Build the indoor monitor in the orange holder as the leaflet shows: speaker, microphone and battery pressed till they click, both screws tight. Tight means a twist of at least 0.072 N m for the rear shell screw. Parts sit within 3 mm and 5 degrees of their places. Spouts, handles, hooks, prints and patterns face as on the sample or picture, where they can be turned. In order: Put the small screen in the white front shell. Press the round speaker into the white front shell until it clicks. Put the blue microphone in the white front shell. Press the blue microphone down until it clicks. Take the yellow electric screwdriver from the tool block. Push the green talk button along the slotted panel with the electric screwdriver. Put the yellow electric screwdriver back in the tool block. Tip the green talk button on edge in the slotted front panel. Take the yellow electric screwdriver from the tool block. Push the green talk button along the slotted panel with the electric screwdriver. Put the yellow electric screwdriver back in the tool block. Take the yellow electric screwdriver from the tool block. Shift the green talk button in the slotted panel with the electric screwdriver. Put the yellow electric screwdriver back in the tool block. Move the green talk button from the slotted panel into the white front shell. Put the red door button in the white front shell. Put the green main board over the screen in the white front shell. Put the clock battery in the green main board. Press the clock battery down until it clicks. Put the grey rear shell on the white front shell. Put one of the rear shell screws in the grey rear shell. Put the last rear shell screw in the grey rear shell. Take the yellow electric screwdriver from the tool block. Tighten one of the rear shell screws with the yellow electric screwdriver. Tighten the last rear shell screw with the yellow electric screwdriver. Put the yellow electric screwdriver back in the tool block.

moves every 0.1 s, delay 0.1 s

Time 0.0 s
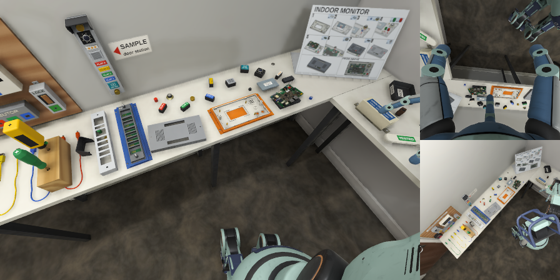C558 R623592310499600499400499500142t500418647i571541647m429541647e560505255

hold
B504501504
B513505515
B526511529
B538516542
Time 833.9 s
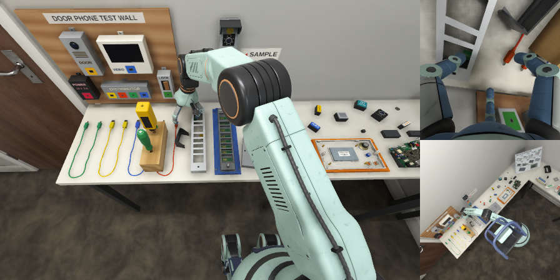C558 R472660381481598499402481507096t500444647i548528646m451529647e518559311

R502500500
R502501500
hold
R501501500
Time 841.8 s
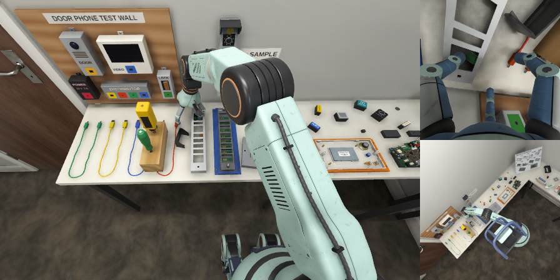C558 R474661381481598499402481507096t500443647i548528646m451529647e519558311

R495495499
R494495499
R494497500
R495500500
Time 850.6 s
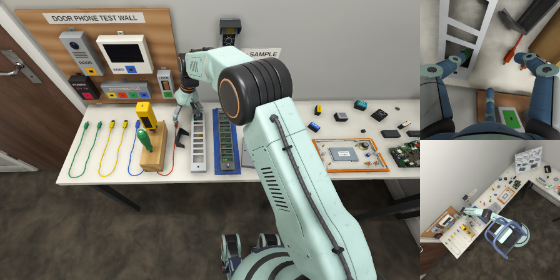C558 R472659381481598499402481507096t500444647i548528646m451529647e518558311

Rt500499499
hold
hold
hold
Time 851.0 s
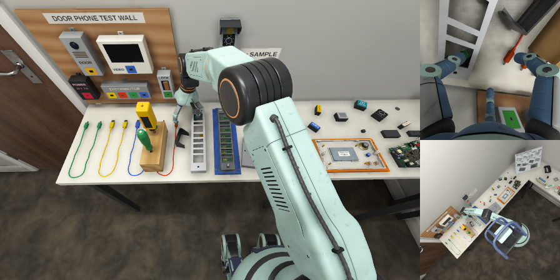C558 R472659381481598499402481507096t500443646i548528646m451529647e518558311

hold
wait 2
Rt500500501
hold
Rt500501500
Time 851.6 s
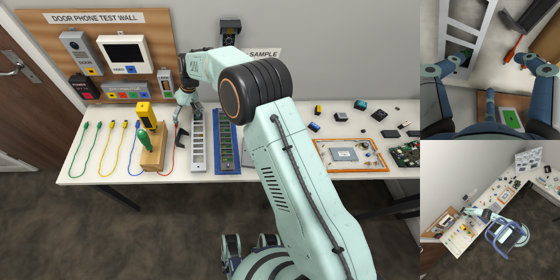C558 R472659381481598499402481507096t500444647i548528646m451529647e518558311

hold
hold
hold
hold
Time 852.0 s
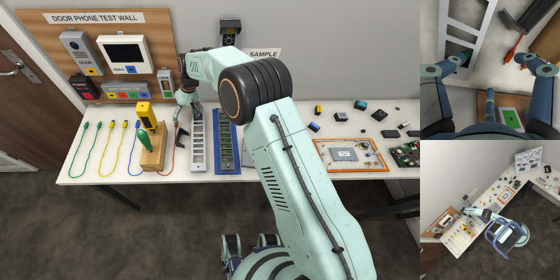C558 R472659381481598499402481507095t500445646i548528646m451529647e518558311

R499500500t500499500
hold
R498500500
R498499500t500499501
hold
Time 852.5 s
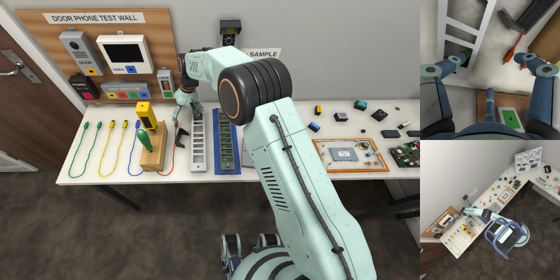C558 R472659381481598499402481507096t500444646i548528646m451529647e518558311

R499499500
R499499500
Rt500500499
R500498500
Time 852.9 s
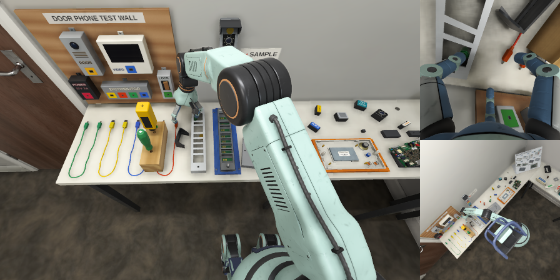C558 R471659381481598499402481507096t500443647i548528646m451529647e517558311

R501498500
hold
R501499500
hold
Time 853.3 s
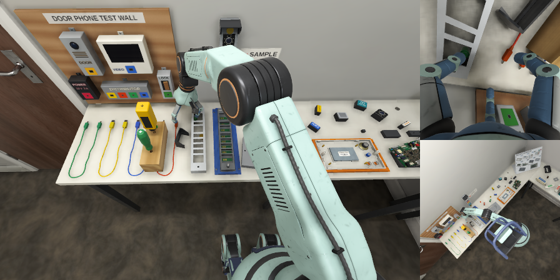C558 R471658381481598499402481507096t500444646i548528646m451529647e518558311

R500500500
hold
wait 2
R499500500500501500500
R497501501500502500500
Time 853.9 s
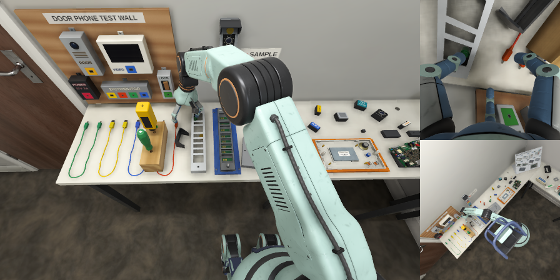C558 R471658381481598499402481508096t500443646i548528646m451529647e517558311

R497502501
R497502500
hold
R500501500
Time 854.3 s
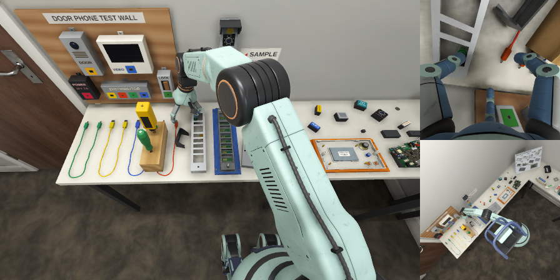C558 R470659381481598500402481509096t500443646i548528646m451529647e517559311

R500502500
R500502500
hold
R501501500
R502501500t500500501
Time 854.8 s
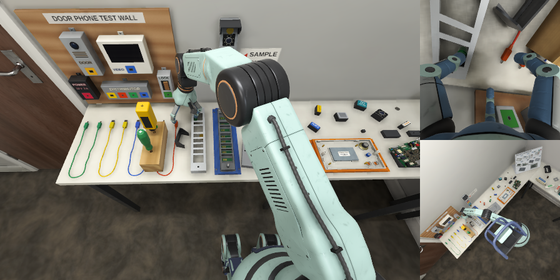C558 R470659381481598500402481509096t500444646i548528646m451529647e517559311

R503501500
R502500500
R500500500
R499500500
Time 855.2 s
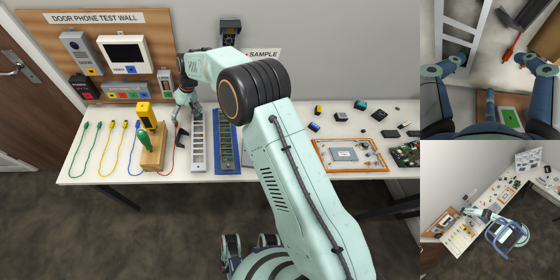C558 R471659381481598500402481509096t500444647i548528646m451529647e517559311

R498499500
R498500500
hold
R499501500
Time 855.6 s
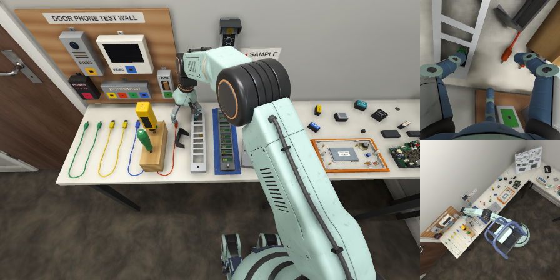C558 R470659381481598500402481509096t500444647i548528646m451529647e517559311

R500502500t500500499
hold
R501501500
R502501500
R503501500
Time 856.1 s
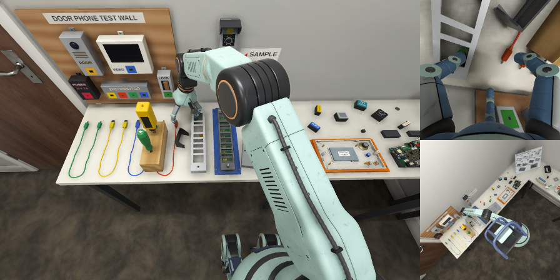C558 R471659381481598500402481509096t500444646i548528646m451529647e517559311

R504501500
R504501500
R504501500t500499501
R503501500
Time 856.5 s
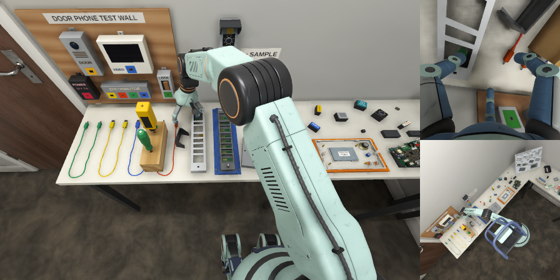C558 R472659381481598500402481509095t500444646i548528646m451529647e518558311

R502501500
R502501500
hold
R500500501
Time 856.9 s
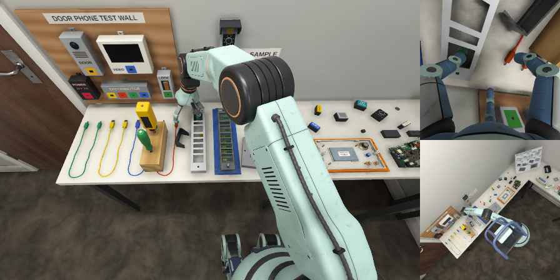C558 R473659380481598500402482509096t500444647i548528646m451529647e518557311

R500499501
R501498501
R502497501
R502497501
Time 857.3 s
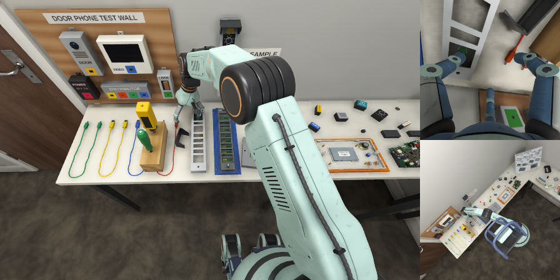C558 R474658381481598500402481509096t500443647i548528646m451529647e519557311

R501498501
hold
hold
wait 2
R500496500
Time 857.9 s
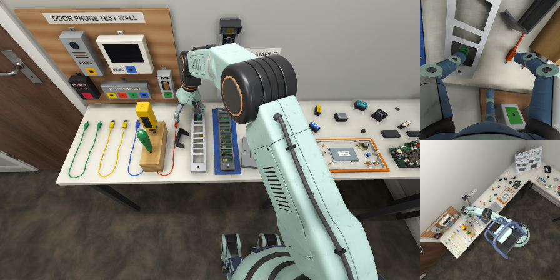C558 R474658381481598500402481509096t500443647i548528646m451529647e519557311

R500492500
R500491500
R500491500
hold
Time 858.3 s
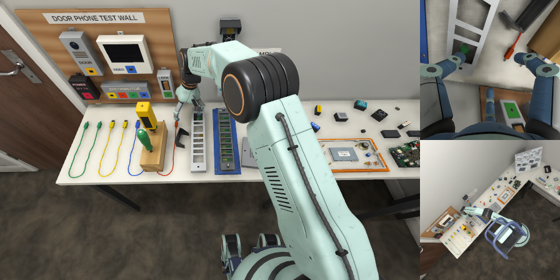C558 R474654381481598500402481509096t500443647i548528646m451529647e519555310

hold
R500500500
hold
R500500500500501500500
R501499500499505499500
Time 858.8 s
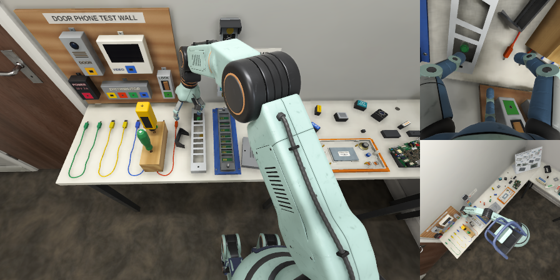C558 R474653381481598500402481510096t500443647i548528646m451529647e519555310

R502497500498511499500t500506500i495497500m505497500
R503497500496519499500t500512500i489494500m510494500
R504498499495527498500i489494500m510494500
R505500499495530498500t500510499i490494500m510494500
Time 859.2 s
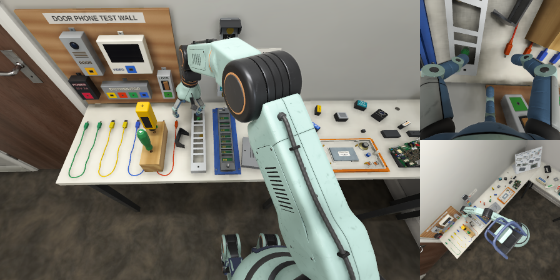C558 R475652381483599500408484537077t500453647i540523646m459524647e519554310

R505500499495531498500t500512499i490494500m510494500
R505500499495531498500t500512500i490494500m510494500
R505500499495532498500t500512500i490494500m510494500
R505500499496532497500t500512500i490494500m511494500
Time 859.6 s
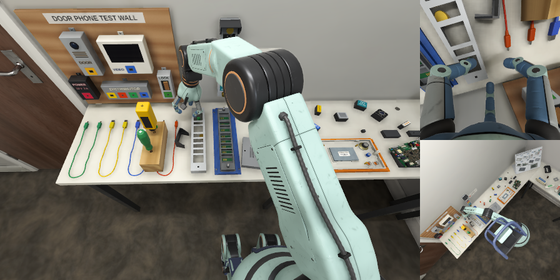C558 R477652380486599500431490572053t500466647i530517647m469518647e520553309

R505500499496531497500t500512500i490494500m511494500
R504500499497531498500t500512500i490494500m511493500
R505500500497532498500t500512500i489494500m511493500
R505500499497531498500t500501499i498499499m502498499
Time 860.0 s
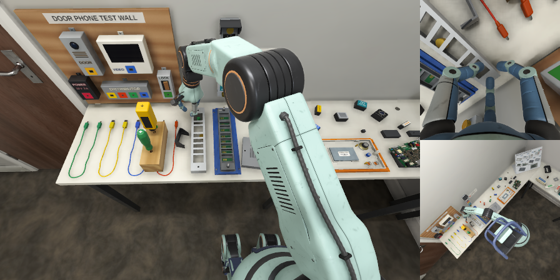C558 R480652380490600500477498597021t500483647i517510647m483510647e520553309

R505500499497531498500t500505498i493496497m507496497
R505500499498532498500t500501500i498499499m502499499
R505500500498532498500t500506499i493496498m507496498
R505500499498532498500t500508497i491494496m510494495
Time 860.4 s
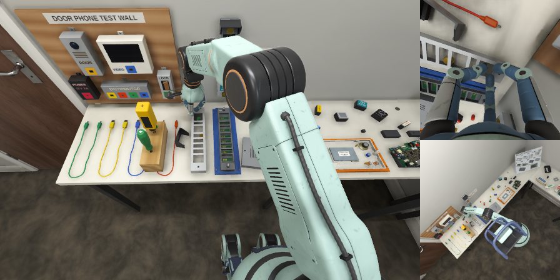C558 R482652380494600501525501597011t500486646i512507645m488507645e520552309

R505500499498531498500t500509496i489494494m512493494
R505500499499531498500t500498501i503502502m497502502
R505500499499532498500t500498502i502502502m498502502
R505500499499532499500t500496502i504503503m497502503
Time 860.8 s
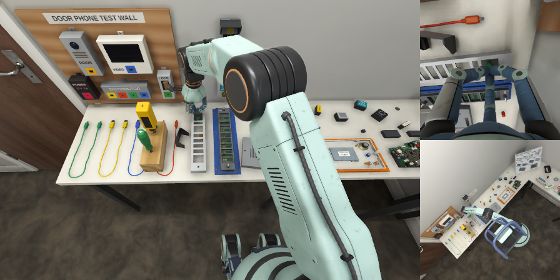C558 R484652379497600501562501578003t500490645i508505644m492504644e520552308

R505501500500532498500t500502499i497498499m503498499
R505504500500531498500t500501500i500499500m500499500
R504507499500528499500t500505498i495497497m505497497
R503509499500519499500t500499501i500500501m500500501
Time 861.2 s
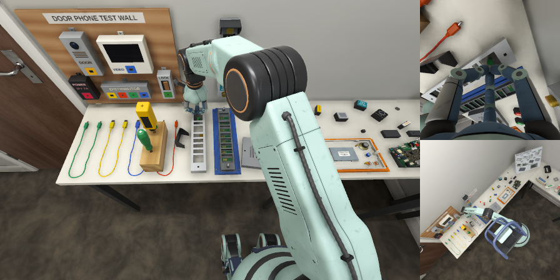C558 R487654379500600501593500537002t500490645i508504644m493504644e520552308

R501510499500509499500t500502499i496498498m505498498
R500507500500503500500t500497502i503502502m497502502
R500502500500501500500
hold
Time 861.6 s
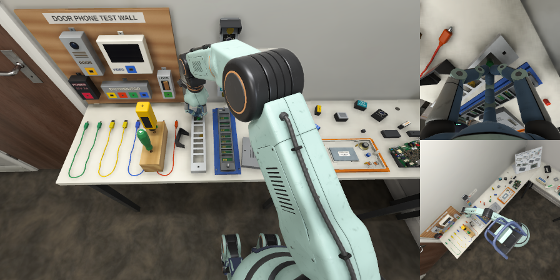C558 R487657379501600501596499529005t500489646i509505646m492505646e519553309

hold
hold
R500502500
R500504500
R500506500
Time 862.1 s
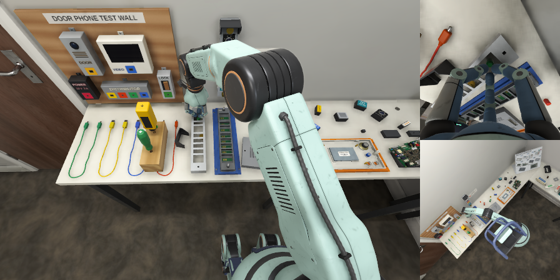C558 R487657379501600501596499529007t500488647i510506646m490505646e519553309

R500507500
R500507500
R500506500
hold
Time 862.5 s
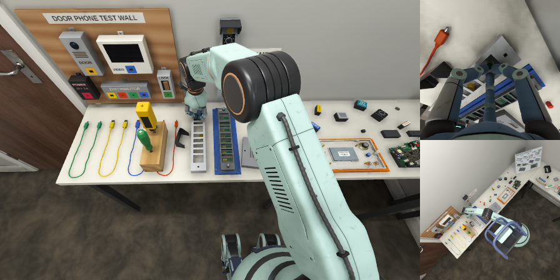C558 R487660379501600501596499529007t500488647i510506646m490505646e519555310

hold
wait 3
R500499500
R500498501t500501500
R500498501
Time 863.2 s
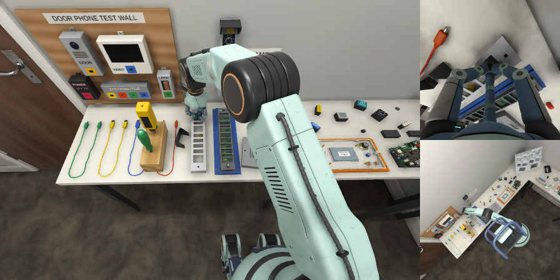C558 R487660379501600501596499529007t500488647i510506646m490505646e519555310

hold
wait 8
R500501500
R500502500
R500503500
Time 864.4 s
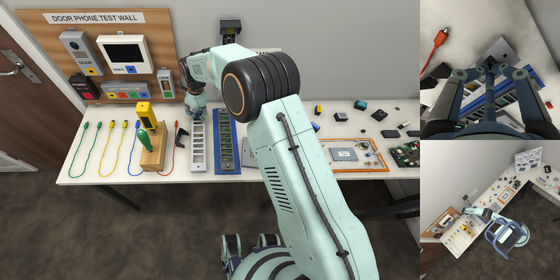C558 R487660379501600501596499529006t500489647i510506646m490505646e519555310

R500503500
R500502500
R500502500
hold
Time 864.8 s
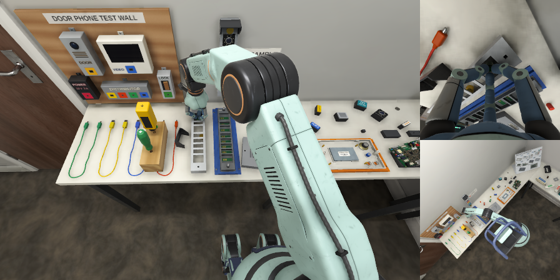C558 R487661379501600501596499529006t500489647i510506646m490505646e519556310

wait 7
R500501500
R500502500
hold
R500501500
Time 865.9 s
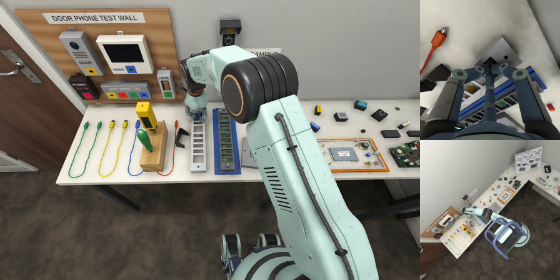C558 R487662379501600501596499529006t500489647i510506646m490505646e519556310

R500501500
hold
R500501500
Ri499500500
R500502500
Ri500500501
hold
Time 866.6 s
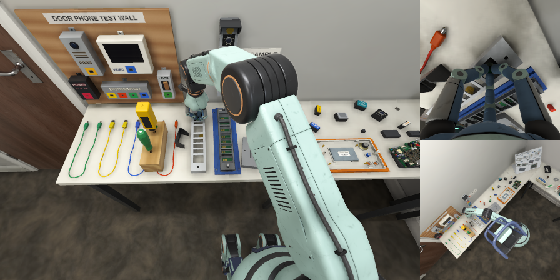C558 R487663379501600501596499529006t500489647i509506646m490505646e519556311

hold
Rt500499500
hold
hold
Rm499501501
Ri502501500
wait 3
Ri502501501
R500500500
hold
Ri502500502
hold
R500500500
hold
R499500500i501500500
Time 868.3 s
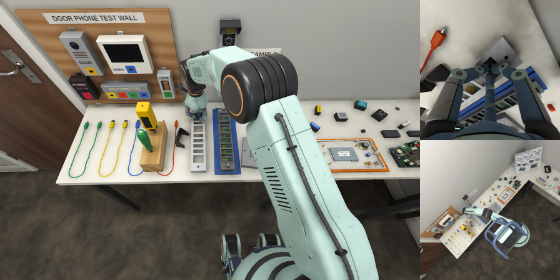C558 R487662379501600501596499529007t500488647i510506647m490506647e519556310

hold
R500499501
hold
Ri500500499m500499500
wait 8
R500501500
hold
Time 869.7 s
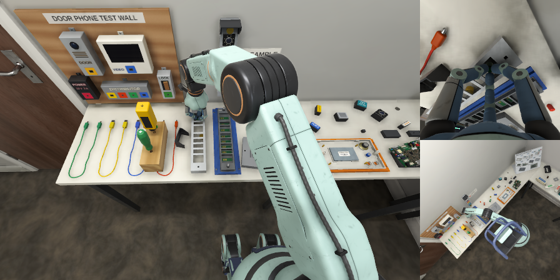C558 R487662379501600501596499529007t500488647i510505646m490505647e519556310

R500501500
Ri500500501
R500501500
hold
R500501500t500501500i499500500m502500499
Ri499500499m502499499
Rm502499499
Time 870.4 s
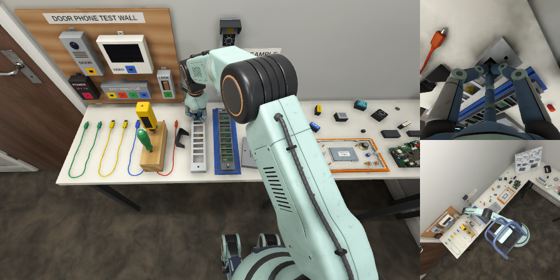C558 R487662379501600501596499529006t500489647i509505647m491505647e519556310

R500501500
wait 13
R500500500
hold
hold
R500500500t500501499
hold
R500499500
hold
hold
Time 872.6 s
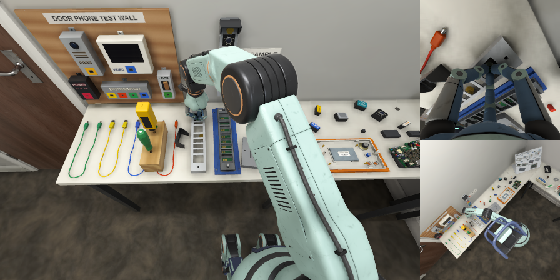C558 R487662379501600501596499529004t500489646i509505646m491505646e519556310

hold
R500499500t500499501i501501501m499500501
Rt500499500i500500501m501500500
Ri499500500m501500500
Ri500499500m501500500
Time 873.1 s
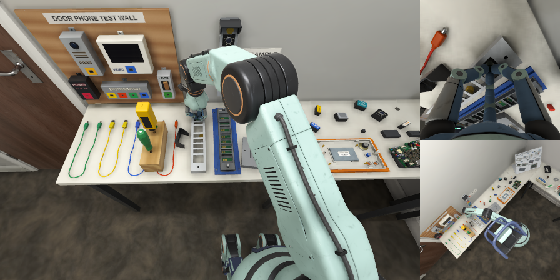C558 R487662379501600501596499529003t500489646i509505646m492505646e519556310

Rt500501500i499499499
hold
Rm501499499
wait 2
R500499499501500499500t500504501i497499501m503498501
R500498499
R500498500t500504500i496498500m503498500
R499498501i497498498m504498498
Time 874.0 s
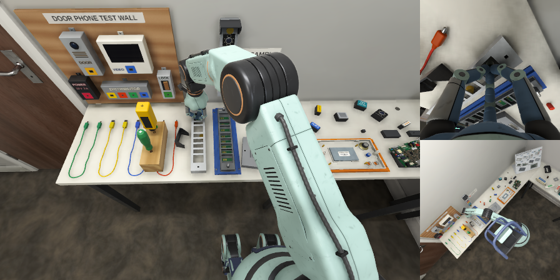C558 R487661379502600502596498529000t500492648i508504647m493504648e519555310

Rt500505497i494497496m507496496
R500501500i494497497
hold
R500501500t500505498
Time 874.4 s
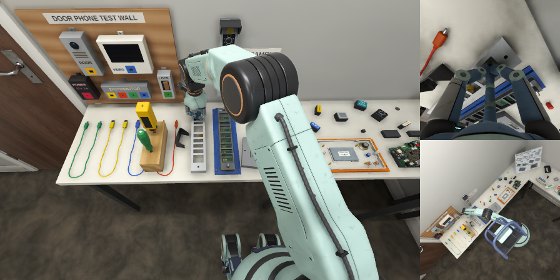C558 R487661379502600502596498529000t500492647i507504647m494504647e519555310

R500501500
R500501500
R501501501
Rt500508496i490494494m511494494
R501501501t500509495i489494493m512493493
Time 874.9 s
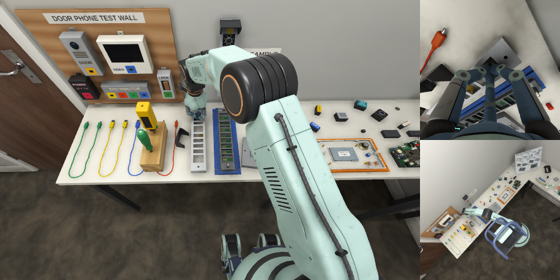C558 R487662379502600502596498529000t500493647i507504647m494503647e519556310

R501501501t500508496i490495494m510494494
R501501501t500509495i489494493m511493493
R501501501t500510495i488493493m513493492
R501501501t500511494i486492491m514492491
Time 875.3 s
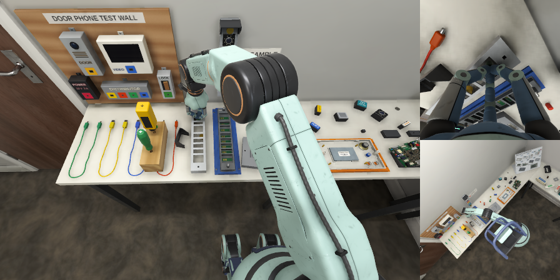C558 R487662380502600502596498529000t500493647i507504647m495503647e519556310

R501500501t500512494i485492491m515491490
hold
Rt500510494i487493492m513492491
R500498500
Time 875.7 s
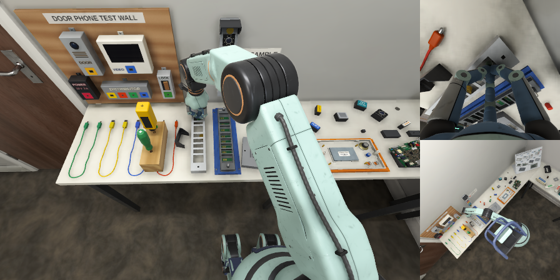C558 R488662380502600502596498529000t500494647i506504647m495504647e519556310

R500497500t500510495
R501495498t500510495
R501494497t500511494i486492491m515491490
R502493496
